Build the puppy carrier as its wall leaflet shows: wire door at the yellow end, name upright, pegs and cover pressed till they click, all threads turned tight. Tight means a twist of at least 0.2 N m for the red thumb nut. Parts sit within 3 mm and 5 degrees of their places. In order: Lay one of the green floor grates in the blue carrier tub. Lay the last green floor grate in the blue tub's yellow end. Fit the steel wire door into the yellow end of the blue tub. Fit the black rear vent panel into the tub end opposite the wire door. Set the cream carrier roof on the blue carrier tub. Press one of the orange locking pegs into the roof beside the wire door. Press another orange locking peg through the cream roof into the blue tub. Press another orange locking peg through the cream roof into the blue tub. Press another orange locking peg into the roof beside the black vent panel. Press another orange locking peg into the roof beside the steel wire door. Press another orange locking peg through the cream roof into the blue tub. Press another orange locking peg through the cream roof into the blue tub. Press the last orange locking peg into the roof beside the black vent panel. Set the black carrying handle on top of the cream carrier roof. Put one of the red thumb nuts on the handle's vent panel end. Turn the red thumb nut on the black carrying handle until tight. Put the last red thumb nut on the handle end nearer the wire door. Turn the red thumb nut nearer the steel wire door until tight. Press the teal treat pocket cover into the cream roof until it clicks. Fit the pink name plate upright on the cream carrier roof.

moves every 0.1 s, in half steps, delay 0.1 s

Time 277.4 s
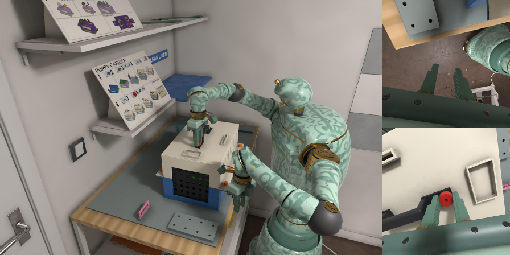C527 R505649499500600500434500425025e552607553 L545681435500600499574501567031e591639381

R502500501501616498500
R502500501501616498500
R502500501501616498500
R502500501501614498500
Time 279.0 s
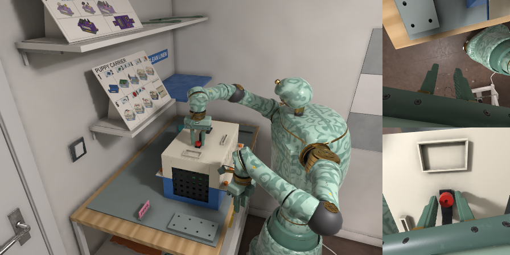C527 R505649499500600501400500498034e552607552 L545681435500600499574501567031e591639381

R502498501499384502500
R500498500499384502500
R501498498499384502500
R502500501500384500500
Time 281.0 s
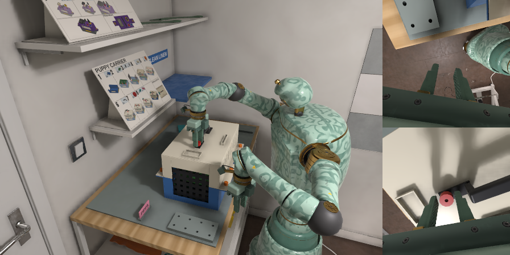C527 R506649499500600500538500592025e553606552 L545681435500600499574501567031e591639381

hold
R502500501500508500500
R502500501500548500500
R502500501500592500500
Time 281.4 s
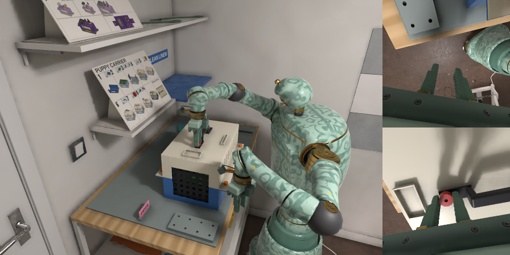C527 R505649499500600500541500591025e553606553 L545681435500600499574501567031e591639381

R502500501501610498500
R502500501501614498500
R502500501501616498500
R502500501501618498500
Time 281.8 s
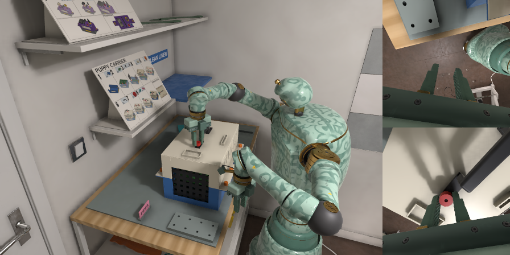C527 R505649499500600499595500533025e553606553 L545681435500600499574501567031e591639381

R502500501501618498500
R502500501501614498500
R502500501501614498500
R502500501500616500500
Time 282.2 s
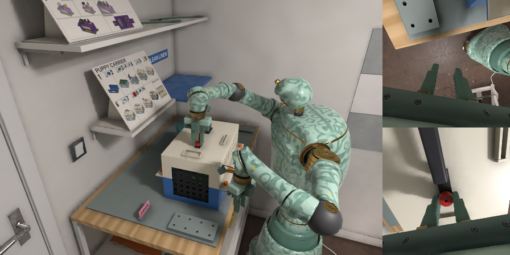C527 R505649499500600500585500448025e553606553 L545681435500600499574501567031e591639381

R502500501500616500500
R502500501501616498500
R502500501501614498500
R502500501500616500500
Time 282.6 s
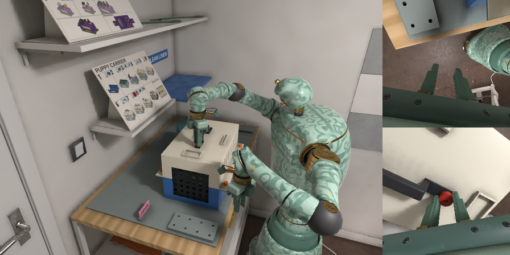C527 R505649499500600500515500401025e553606552 L545681435500600499574501567031e591639381

R502500501500616500500
R502500501501614498500e498508501
R502500501501616498500
R502500501501616498500
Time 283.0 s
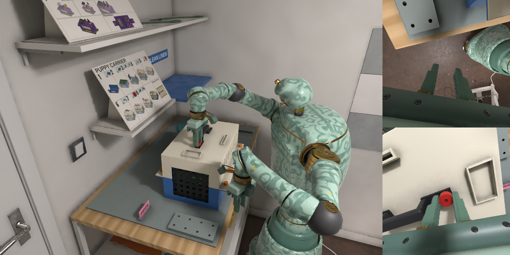C527 R505649499500600501434500425025e552607552 L545681435500600499574501567031e591639381

R502500501500616500500
R502500499500616500500
R502500499499616498500
R502500499499614498500
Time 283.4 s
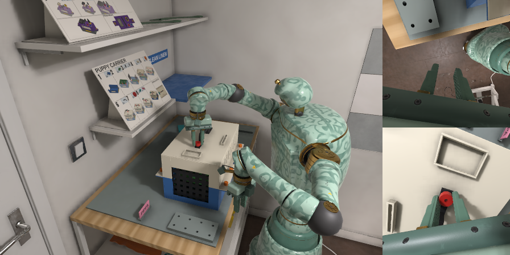C527 R505649499500600501400500503024e552607553 L545681435500600499574501567031e591639381

R502498501501614498500
R502498501501608498500
R502498501500566500500
R502498501498524499500
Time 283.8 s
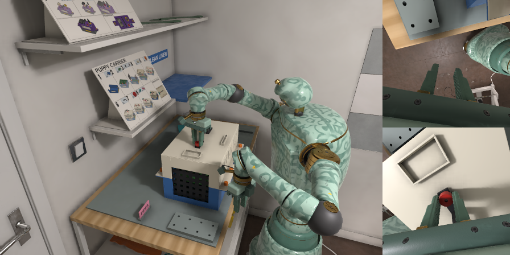C527 R505649499500600501432500573025e552608553 L545681435500600499574501567031e591639381

R502498501500486500500
hold
hold
R502498501500498500500
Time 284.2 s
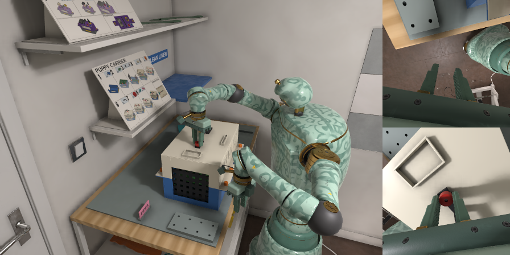C527 R505649499500600501429500571025e552608552 L545681435500600499574501567031e591639381

hold
R502498501500478500510
R502498501498442501509
R502498501498416501500
R502500501499408502500
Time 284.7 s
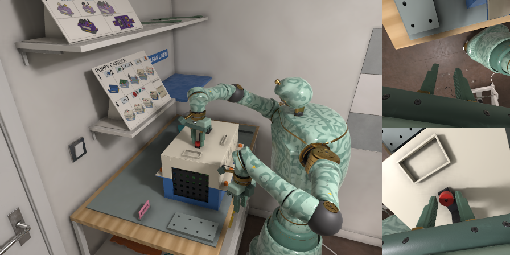C527 R506649499500600500412500548033e552607553 L545681435500600499574501567031e591639381

R500500500499406502500
R500498500500408500500
R502498501500430500500
R502500501500466500500
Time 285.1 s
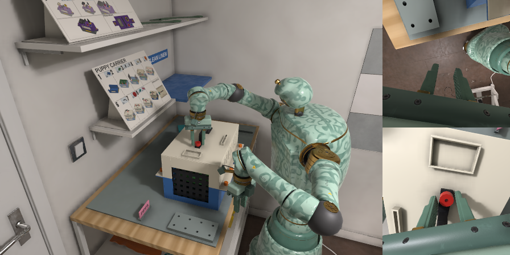C527 R505649499500600500402500482033e552607553 L545681435500600499574501567031e591639381

hold
hold
R502498501499500502466
hold
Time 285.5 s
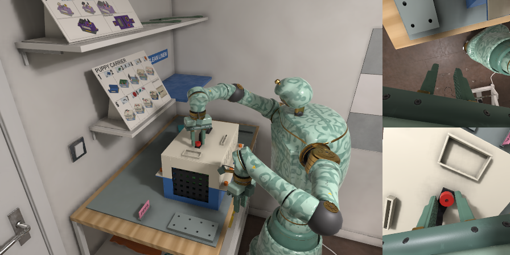C527 R506649499500600500404500473033e552607553 L545681435500600499574501567031e591639381

R502498501500502500500
hold
R500498500500504500500
R500498500500528500500
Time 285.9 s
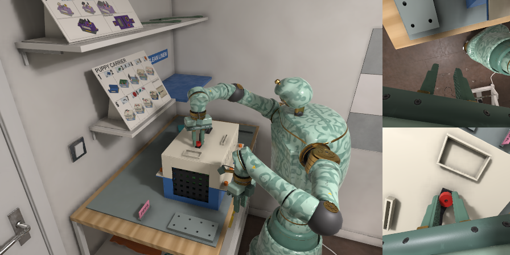C527 R506649499500600500403500474023e552607553 L545681435500600499574501567031e591639381

R501498502500552500500
R501498502500540500500
hold
R502498501
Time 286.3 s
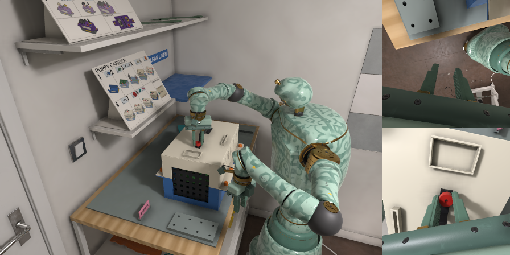C527 R505649499500600500400500498023e552607554 L545681435500600499574501567031e591639381

hold
R502498501500502500511
hold
hold
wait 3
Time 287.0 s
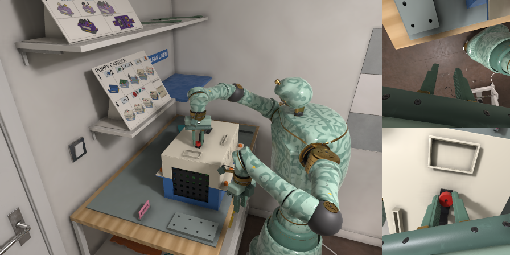C527 R506649499500600500400500499034e552607554 L545681435500600499574501567031e591639381

hold
hold
R500496500
R502476501
R501452502
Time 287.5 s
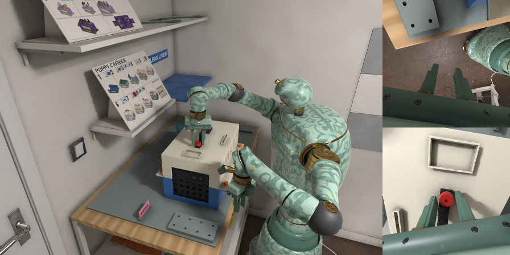C527 R505648499500600500400500499034e553606553 L545681435500600499574501567031e591639381

R504436507
R508430521502500501500
R513440562503498503500
R520456602505496506504
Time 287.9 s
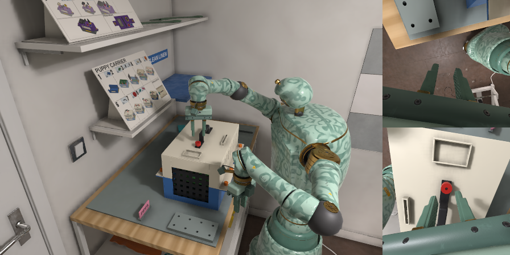C527 R506635503499600501400499499034e557599554 L545681435500600499574501567031e591639381

R526462624505496506500
R528462625505496504505
R529462621507494504500
R527464620507494504500
